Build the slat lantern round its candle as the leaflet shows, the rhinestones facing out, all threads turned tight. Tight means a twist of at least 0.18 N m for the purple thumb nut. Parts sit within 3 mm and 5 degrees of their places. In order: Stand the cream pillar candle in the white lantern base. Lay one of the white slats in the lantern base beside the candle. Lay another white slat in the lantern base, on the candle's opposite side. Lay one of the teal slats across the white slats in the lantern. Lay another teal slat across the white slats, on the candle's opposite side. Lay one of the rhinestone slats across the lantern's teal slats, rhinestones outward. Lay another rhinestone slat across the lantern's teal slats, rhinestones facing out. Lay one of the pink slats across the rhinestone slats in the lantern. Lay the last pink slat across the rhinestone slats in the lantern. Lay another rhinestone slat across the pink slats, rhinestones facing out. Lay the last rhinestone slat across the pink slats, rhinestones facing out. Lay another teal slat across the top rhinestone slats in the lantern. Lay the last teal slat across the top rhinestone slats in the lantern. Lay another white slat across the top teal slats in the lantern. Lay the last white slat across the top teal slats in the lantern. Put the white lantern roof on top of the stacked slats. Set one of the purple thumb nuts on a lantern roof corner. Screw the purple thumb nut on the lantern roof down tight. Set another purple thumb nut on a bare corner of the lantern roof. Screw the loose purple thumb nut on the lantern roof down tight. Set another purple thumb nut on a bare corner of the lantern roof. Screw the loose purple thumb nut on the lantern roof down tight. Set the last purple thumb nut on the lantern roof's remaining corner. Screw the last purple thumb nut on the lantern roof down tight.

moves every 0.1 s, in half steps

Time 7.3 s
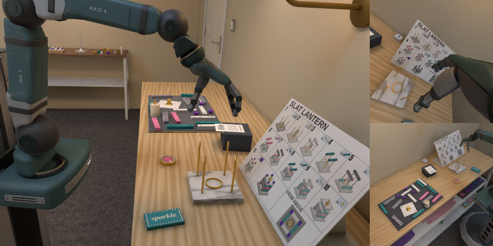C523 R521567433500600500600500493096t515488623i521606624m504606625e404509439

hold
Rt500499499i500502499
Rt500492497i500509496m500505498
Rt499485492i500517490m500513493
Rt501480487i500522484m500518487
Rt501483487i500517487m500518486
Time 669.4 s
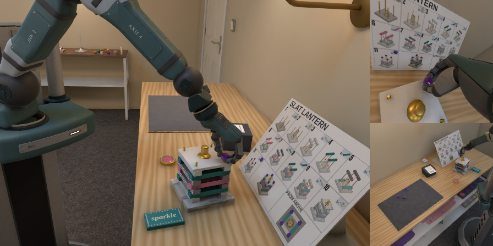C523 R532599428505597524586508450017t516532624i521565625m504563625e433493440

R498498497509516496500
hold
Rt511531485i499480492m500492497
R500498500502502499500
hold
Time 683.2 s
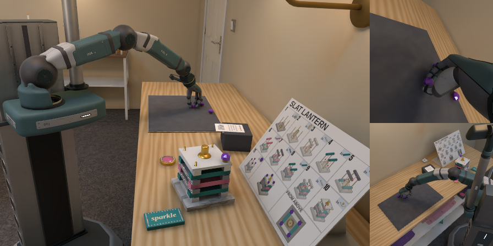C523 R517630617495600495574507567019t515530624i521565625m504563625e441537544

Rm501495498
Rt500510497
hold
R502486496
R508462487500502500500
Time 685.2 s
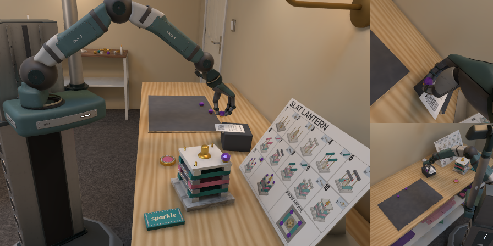C523 R544606531494600499597506523019t516530624i521564625m504562625e445508504

R498476366500520500500
R492474368498520501500
R486474367498522501500
R482476368500522500500
R478476369500522500500
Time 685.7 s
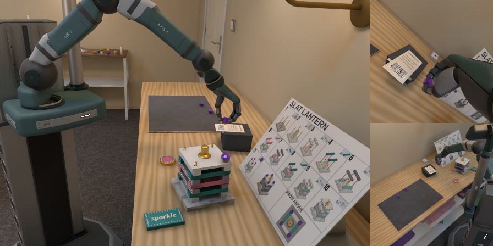C523 R541599496494600500600506502019t516530624i521564625m504562625e440500490

R472474370500522500500
R464474371500522500500
R459476377500522500500
R459478387498520501500
R460480403498518501500
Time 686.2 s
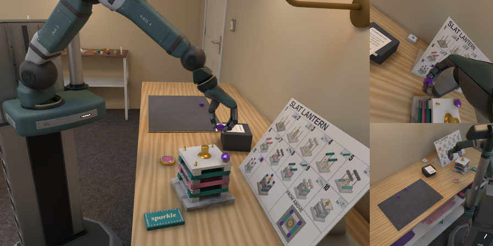C523 R532593464494600501598506482019t516530624i521564625m504562625e431494479

R462486416500516500500
R471500435500512500500
R483516458500508500500
R491520477
R496510491
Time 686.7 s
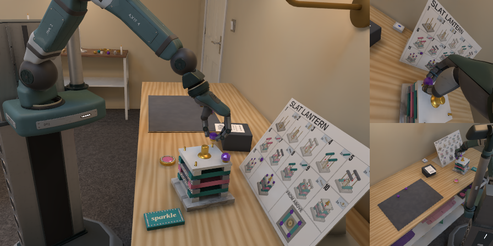C523 R526594450494600502596506472019t516530624i521564625m504562625e428493475

R498502497
R499500498500500500500
hold
R500500500498498501500
R498502501
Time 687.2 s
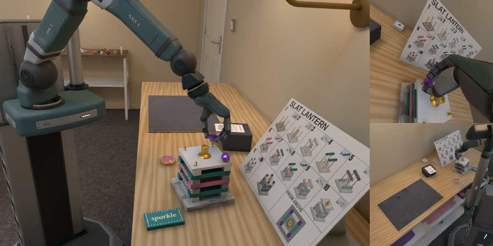C523 R525594450494600501596506473019t516530624i521564625m504562625e428493475

R498504501497498500500
R500506500
R500506500
R500508500500500500500
R500510500
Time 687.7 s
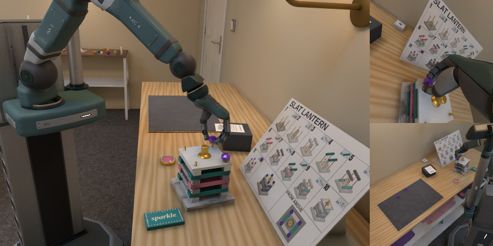C523 R525596450494600500596506473019t516530624i521564625m504562625e429493475

R500512500
R500510500
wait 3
Rt500508498i500495499m500497499
Rt500499500i500499500m500499500
Rt500498500i500502500m500502500
Rt500496500i500504500m500504500
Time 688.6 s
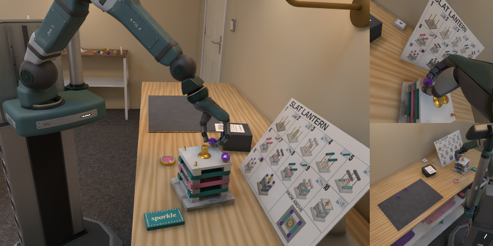C523 R525598450494600500596506473022t516527624i521566625m504564625e430494474

Rt500493500i500508500m500510500
hold
Rt500496500i500503500m500505500
hold
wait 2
R501478502494488509500t500505500i500495500m500495500
